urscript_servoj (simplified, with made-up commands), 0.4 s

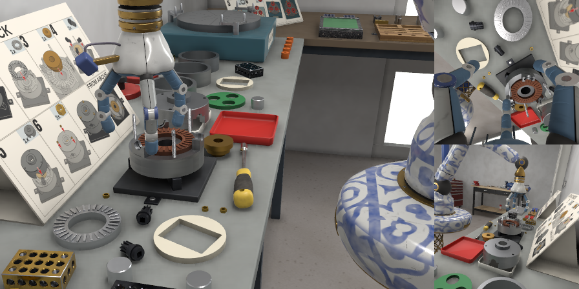R joints -7 24 8 93 -3 63 77, 524 111 141, 1 1 -100, 48 -88 -1, 104, tips 0 -60 147, 52 29 147, -52 30 147. Torso joints 451. Base. Camera 264 733 426, 21 -88 -42, -97 -24 0
servoj([-0.1176, 0.4178, 0.1478, 1.6201, -0.0556, 1.0978, 1.3518])
rq_move(69)
set_thumb([0.000, -0.060, 0.147])
set_index([0.052, 0.029, 0.147])
set_middle([-0.052, 0.030, 0.147])
set_torso([0.451])
set_base([0.000, 0.000, 0.0000])

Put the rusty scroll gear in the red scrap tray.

servoj([0.0681, 0.3911, 0.1618, 1.6179, -0.0577, 1.1363, 0.8730])
rq_move(67)
set_index([0.052, 0.030, 0.147])
set_base([0.000, 0.000, 0.0005])
